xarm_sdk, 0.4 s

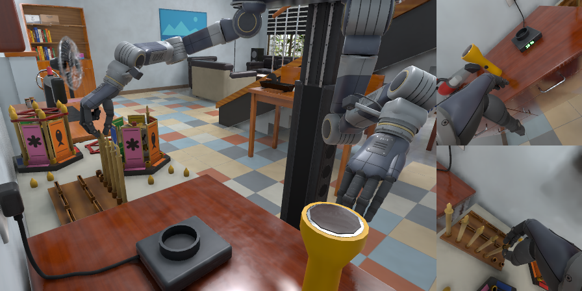R 634 -234 932, 3 0 -100, 100 1 3, 10, tips 15 34 124, 24 59 125, 6 59 125, -9 40 66, -22 39 59. L 351 379 894, 0 0 -100, -100 0 0, 96, tips 15 12 123, 21 -106 124, 4 -106 125, -13 -107 122, -28 -104 102. Base. Camera 829 547 1181, -59 -72 -37, -78 63 1
right.set_servo_cartesian([634.3, -234.4, 932.1, 178.3, 0.1, 90.4])
right.set_gripper_position(86)
right.move_thumb(15.4, 34.1, 124.3)
right.move_index(23.7, 58.9, 125.5)
right.move_middle(6.3, 58.9, 125.4)
right.move_ring(-9.5, 40.1, 66.2)
right.move_little(-21.6, 39.5, 59.1)
left.set_servo_cartesian([350.5, 379.0, 893.6, 179.8, 0.0, -90.0])
left.set_gripper_position(850)
left.move_thumb(15.1, 12.0, 123.1)
left.move_index(21.1, -105.7, 124.2)
left.move_middle(4.0, -106.2, 125.3)
left.move_ring(-12.5, -106.9, 121.5)
left.move_little(-28.1, -104.4, 102.2)
base.move(0.0, 0.0, 0.0)

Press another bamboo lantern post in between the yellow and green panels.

right.set_servo_cartesian([634.4, -234.7, 929.3, 178.3, 0.1, 90.4])
right.set_gripper_position(0)
right.move_thumb(15.4, 40.6, 124.3)
right.move_index(23.7, 51.2, 125.6)
right.move_middle(6.3, 50.6, 125.4)
right.move_ring(-9.5, 40.1, 66.3)
right.move_little(-21.5, 39.5, 59.2)
left.set_servo_cartesian([350.6, 379.2, 893.5, 179.8, 0.0, -90.0])
base.move(0.0, -0.2, 0.0)
